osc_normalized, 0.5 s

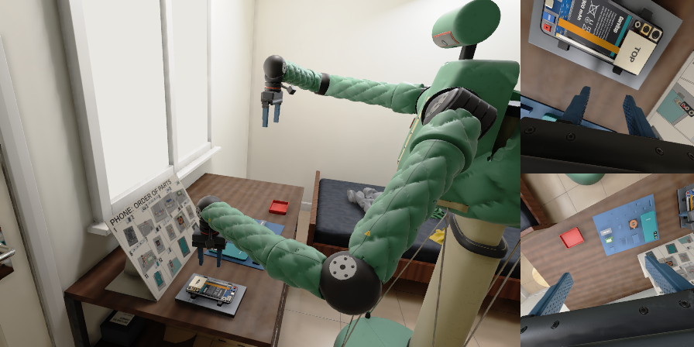R 681 81 504, 0 0 -100, 0 100 0, 110. L 716 472 67, 0 0 -100, 94 34 0, 51. Camera 262 1160 720, 36 -86 -36, -91 -41 6

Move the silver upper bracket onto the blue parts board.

[0.000, -0.001, 0.000, 0.000, 0.000, 0.000, -1.00, 0.032, 0.229, -0.074, 0.002, 0.010, -0.302, 0.07]
